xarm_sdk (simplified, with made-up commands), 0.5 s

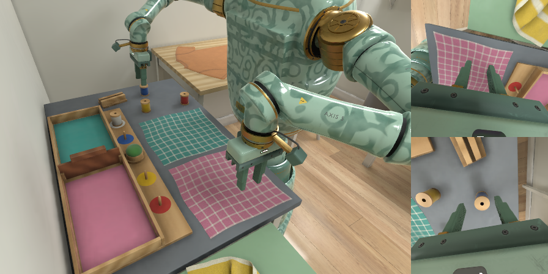R 391 -380 76, 6 0 -100, 2 -100 0, 60. L 353 312 123, -2 0 -100, 100 1 -2, 33. Base. Camera 639 601 545, -40 -68 -61, -88 48 4
right.set_servo_cartesian([390.8, -380.0, 75.8, 180.0, -3.5, 1.0])
right.set_gripper_position(464)
left.set_servo_cartesian([353.2, 311.7, 122.8, -179.0, 0.2, 90.5])
left.set_gripper_position(255)
base.move(0.0, 0.0, 0.0)

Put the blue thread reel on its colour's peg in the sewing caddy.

right.set_servo_cartesian([383.4, -389.2, 74.4, 180.1, -3.1, 1.4])
left.set_servo_cartesian([353.6, 311.9, 122.5, -179.0, 0.2, 90.5])
